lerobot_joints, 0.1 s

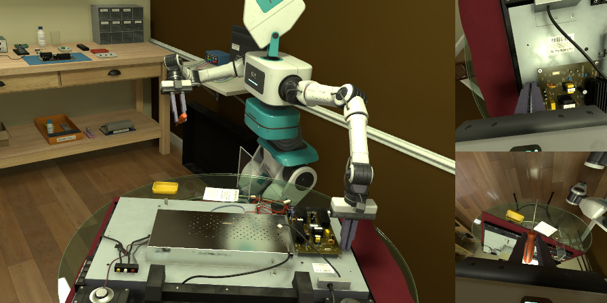R joints 70 22 -52 93 -93 89 153, 481 21 249, 0 57 -82, -100 -1 0, 26. L joints 13 107 -74 57 -35 58 6, 141 784 77, 0 0 -100, 94 -34 0, 5. Torso joints 305. Base. Camera 923 1664 888, -34 -84 -42, -94 35 6
{"right_j1.pos": 69.7, "right_j2.pos": 22.0, "right_j3.pos": -51.6, "right_j4.pos": 92.7, "right_j5.pos": -92.7, "right_j6.pos": 88.9, "right_j7.pos": 152.9, "right_grip.pos": 20, "left_j1.pos": 13.3, "left_j2.pos": 107.4, "left_j3.pos": -73.8, "left_j4.pos": 56.9, "left_j5.pos": -34.9, "left_j6.pos": 57.7, "left_j7.pos": 5.9, "left_grip.pos": 4, "t1.pos": 304.8, "forward.pos": 0.0, "left.pos": 0.0, "turn_left.pos": 0.0}

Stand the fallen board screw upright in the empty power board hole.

{"right_j1.pos": 69.6, "right_j2.pos": 22.0, "right_j3.pos": -51.6, "right_j4.pos": 92.7, "right_j5.pos": -92.7, "right_j6.pos": 88.9, "right_j7.pos": 152.9, "right_grip.pos": 0, "left_j1.pos": 13.3, "left_j2.pos": 107.4, "left_j3.pos": -73.8, "left_j4.pos": 57.0, "left_j5.pos": -34.9, "left_j6.pos": 57.7, "left_j7.pos": 5.8, "left_grip.pos": 16, "t1.pos": 304.8, "forward.pos": 0.0, "left.pos": 0.0, "turn_left.pos": 0.0}
